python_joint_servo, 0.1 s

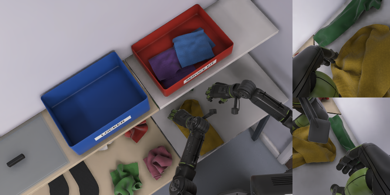R joints 31 31 -26 90 50 -65 -15, 556 -197 95, 6 4 -100, 80 60 7, 29, tips 15 25 124, 21 68 125, 4 69 125, -12 69 122, -27 72 110. L joints 49 -3 -66 58 5 -72 64, 578 -23 13, 1 12 -99, -100 -9 -2, 96, tips 14 13 123, 21 -106 124, 4 -107 125, -13 -107 121, -28 -104 102. Torso joints 467. Base. Camera 51 321 1932, 36 -13 -92, -55 -83 -10
right.servo_j([0.546, 0.548, -0.455, 1.568, 0.880, -1.142, -0.266])
right.gripper.move(0.029)
right.move_thumb(0.015, 0.025, 0.124)
right.move_index(0.021, 0.068, 0.125)
right.move_middle(0.004, 0.069, 0.125)
right.move_ring(-0.012, 0.069, 0.122)
right.move_little(-0.027, 0.072, 0.110)
left.servo_j([0.848, -0.050, -1.150, 1.004, 0.088, -1.261, 1.109])
left.gripper.move(0.096)
left.move_thumb(0.014, 0.013, 0.123)
left.move_index(0.021, -0.106, 0.124)
left.move_middle(0.004, -0.107, 0.125)
left.move_ring(-0.013, -0.107, 0.121)
left.move_little(-0.028, -0.104, 0.102)
torso.move(0.467)
base.move(0.000, 0.000, 0.000)

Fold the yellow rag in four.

right.move_thumb(0.015, 0.024, 0.124)
right.move_little(-0.027, 0.071, 0.110)
left.servo_j([0.849, -0.054, -1.152, 0.985, 0.081, -1.244, 1.113])
left.gripper.move(0.088)
left.move_thumb(0.016, 0.007, 0.124)
left.move_middle(0.004, -0.106, 0.126)
